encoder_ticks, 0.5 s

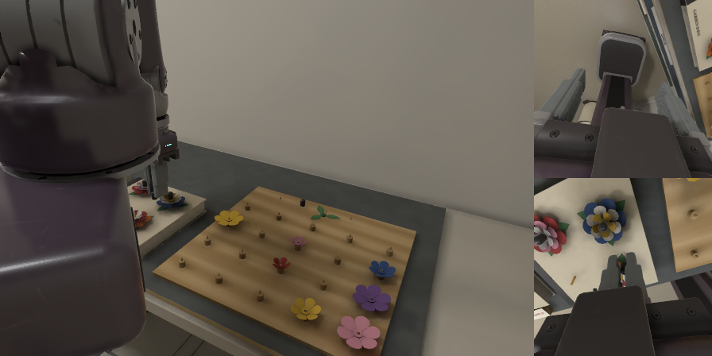R joints 15 35 37 94 0 14 46, 400 -278 112, 0 0 -100, -87 -49 0, 11. L joints -29 23 3 124 0 30 29, 349 29 276, 0 0 -100, 0 -100 0, 94. Torso joints 841. Base. Camera -285 -218 469, 82 -36 -44, -39 -92 4
2214,2442,2472,3120,2048,2206,2576,11,1718,2311,2084,3456,2045,2390,2380,94,841,0,0,2048

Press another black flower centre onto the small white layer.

2137,2435,2494,3147,2052,2166,2649,0,1718,2310,2084,3456,2046,2389,2379,94,841,0,0,2048
